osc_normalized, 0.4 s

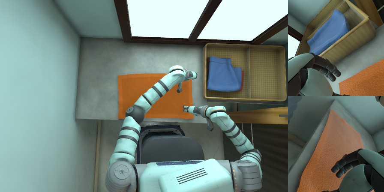R 316 -130 791, 0 1 -100, 38 93 1, 38, tips 13 14 104, 18 65 105, 3 65 105. L 505 -135 791, 0 0 -100, -23 97 0, 38, tips 13 -14 105, 18 -64 105, 3 -65 105. Base. Camera 280 139 1989, 11 -1 -99, -5 -100 0

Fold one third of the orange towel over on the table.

[-0.001, -0.001, -0.154, -0.006, 0.001, 0.000, 0.06, 0.000, 0.000, 0.000, 0.000, 0.000, 0.000, 0.000, 0.000, 0.000, -0.007, -0.023, -0.149, 0.000, 0.000, 0.000, 0.05, 0.000, 0.000, 0.000, 0.000, 0.000, 0.000, 0.000, 0.000, 0.000, 0.000, 0.000, 0.000]
